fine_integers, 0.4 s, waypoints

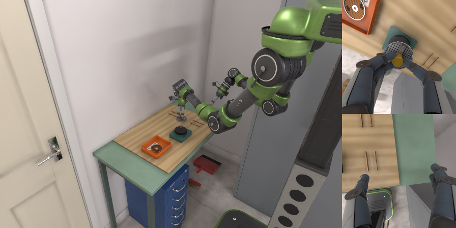R 531 -346 1024, 41 -11 -91, -3 -99 11, 126, tips 0 -75 145, 12 74 147, -12 74 146. L 607 -47 1028, -1 1 -100, 38 -92 -1, 15, tips 0 16 144, 12 -17 146, -12 -16 146. Base. Camera -57 962 1795, 50 -68 -53, -80 -60 2
53061,-34636,102388,29614,-43,6309,12610,0,-7548,14547,1152,7391,14653,-1152,7432,14632,60691,-4749,102815,-30689,-6117,48,1543,0,1602,14422,1152,-1692,14603,-1151,-1611,14632,0,0,0

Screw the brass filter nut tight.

53055,-34635,102394,29606,-40,6305,12610,0,-7542,14551,1152,7432,14612,-1151,7393,14613,60583,-4892,102844,-29918,9565,-12,43,0,486,13968,1152,-816,14296,-1151,-676,14292,-1,1,1
